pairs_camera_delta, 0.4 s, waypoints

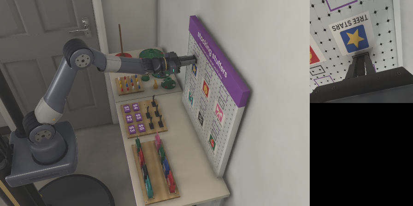R 175 -205 1333, 97 -17 17, -24 -69 69, 21. Base. Camera 1177, 0 -71 -71

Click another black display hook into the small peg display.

position x=+0 y=+0 z=+0 rotation rx=-0.1 ry=+0.0 rz=+0.2 grip=+23 | base forward=+0 left=+0 turn_left=+0.0
